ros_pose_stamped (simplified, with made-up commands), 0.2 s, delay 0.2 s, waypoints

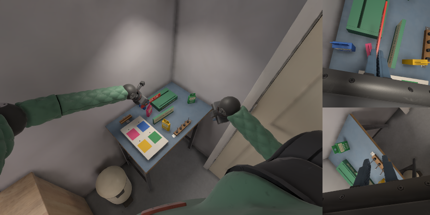R 489 -513 1014, 38 -18 -91, -90 14 -41, 27. L 804 -212 949, 21 -53 -82, -93 -36 0, 3. Base. Head -23 49. Camera 133 -35 1693, 60 -25 -76, -39 -92 0
right_pose: {position: {x: 0.4885, y: -0.5127, z: 1.0135}, orientation: {x: -0.626, y: 0.749, z: -0.196, w: 0.089}}
right_gripper: {position: 0.0265}
left_pose: {position: {x: 0.8039, y: -0.2120, z: 0.9485}, orientation: {x: 0.786, y: -0.540, z: 0.248, w: 0.170}}
left_gripper: {position: 0.0028}
base: {forward: 0.0000, left: 0.0000, turn_left: 0.000}
head: {pan: -0.396, tilt: 0.858}

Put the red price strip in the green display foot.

right_pose: {position: {x: 0.4887, y: -0.5126, z: 1.0136}, orientation: {x: -0.626, y: 0.749, z: -0.197, w: 0.089}}
left_pose: {position: {x: 0.8096, y: -0.2667, z: 0.9396}, orientation: {x: 0.792, y: -0.532, z: 0.248, w: 0.168}}
left_gripper: {position: 0.0000}
base: {forward: 0.0001, left: 0.0001, turn_left: -0.001}
